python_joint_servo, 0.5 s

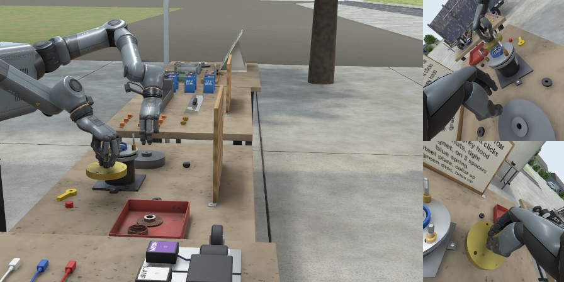R joints 110 67 -121 119 55 -45 92, 607 -140 120, 1 1 -100, 100 1 1, 8, tips 17 33 123, 25 59 125, 6 57 124, -13 42 57. L joints 94 81 -99 116 113 -35 -21, 554 163 109, 0 0 -100, -47 89 0, 33, tips 17 -22 123, 26 -72 124, 6 -71 125, -13 -40 67. Torso joints 542. Base. Camera 1490 -1343 591, -40 87 -27, 91 42 1
right.servo_j([1.917, 1.176, -2.111, 2.077, 0.953, -0.783, 1.609])
right.gripper.move(0.008)
right.move_thumb(0.017, 0.033, 0.123)
right.move_index(0.025, 0.059, 0.125)
right.move_middle(0.006, 0.057, 0.124)
right.move_ring(-0.013, 0.042, 0.057)
left.servo_j([1.632, 1.409, -1.725, 2.024, 1.970, -0.609, -0.360])
left.gripper.move(0.033)
left.move_thumb(0.017, -0.022, 0.123)
left.move_index(0.026, -0.072, 0.124)
left.move_middle(0.006, -0.071, 0.125)
left.move_ring(-0.013, -0.040, 0.067)
torso.move(0.542)
base.move(0.000, 0.000, 0.000)

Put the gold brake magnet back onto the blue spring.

right.servo_j([2.132, 1.103, -1.979, 2.116, 1.279, -1.022, 1.645])
right.gripper.move(0.000)
right.move_thumb(0.020, 0.058, 0.114)
right.move_index(0.024, 0.044, 0.119)
right.move_middle(0.006, 0.046, 0.119)
right.move_ring(-0.013, 0.041, 0.057)
left.servo_j([1.630, 1.411, -1.726, 2.025, 1.969, -0.605, -0.362])
left.move_index(0.026, -0.072, 0.125)
left.move_middle(0.006, -0.071, 0.124)
torso.move(0.544)
